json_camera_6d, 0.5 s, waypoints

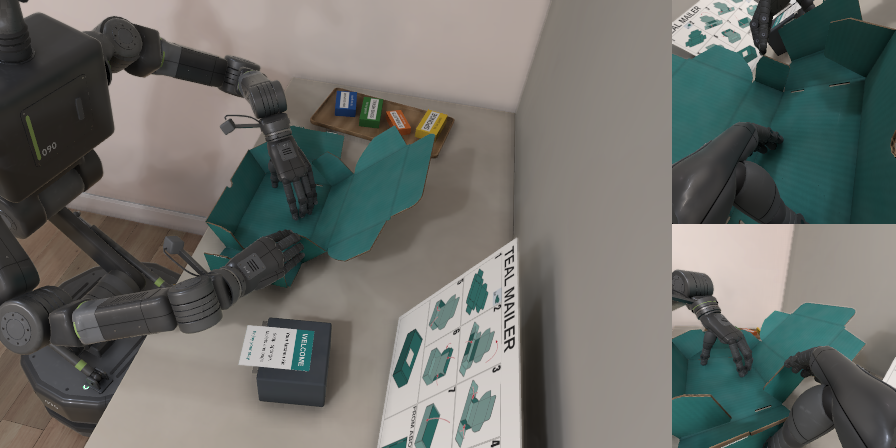R -133 58 1055, 4 4 100, 80 -60 -1, 96, tips 13 -15 122, 21 106 124, 4 107 125, -13 107 122, -28 101 104. L -112 -57 1260, -2 72 69, -49 -61 62, 96, tips 15 13 123, 21 -106 124, 4 -105 125, -12 -107 122, -28 -104 102. Base. Camera 1674, 4 -70 -71
{"right": {"position": [-0.133, 0.058, 1.055], "rotation": [-0.596, -0.801, 0.060, 0.802, -0.597, -0.008], "gripper": 0.096, "thumb": [0.013, -0.015, 0.122], "index": [0.021, 0.106, 0.124], "middle": [0.004, 0.107, 0.125], "ring": [-0.013, 0.107, 0.122], "little": [-0.028, 0.101, 0.104]}, "left": {"position": [-0.112, -0.057, 1.260], "rotation": [-0.870, 0.328, -0.369, -0.493, -0.612, 0.618], "gripper": 0.096, "thumb": [0.015, 0.013, 0.123], "index": [0.021, -0.106, 0.124], "middle": [0.004, -0.105, 0.125], "ring": [-0.012, -0.107, 0.122], "little": [-0.028, -0.104, 0.102]}, "base": [0.000, 0.000, 0.000]}

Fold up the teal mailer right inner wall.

{"right": {"position": [-0.114, -0.012, 1.056], "rotation": [-0.505, -0.844, 0.179, 0.849, -0.523, -0.072], "gripper": 0.096, "thumb": [0.016, -0.010, 0.124], "index": [0.021, 0.106, 0.124], "middle": [0.004, 0.107, 0.125], "ring": [-0.013, 0.107, 0.122], "little": [-0.029, 0.105, 0.102]}, "left": {"position": [-0.113, -0.052, 1.267], "rotation": [-0.869, 0.323, -0.374, -0.493, -0.631, 0.599], "gripper": 0.096, "thumb": [0.016, 0.012, 0.123], "index": [0.022, -0.106, 0.124], "middle": [0.003, -0.110, 0.126], "ring": [-0.013, -0.107, 0.122], "little": [-0.028, -0.104, 0.102]}, "base": [0.000, 0.000, 0.000]}
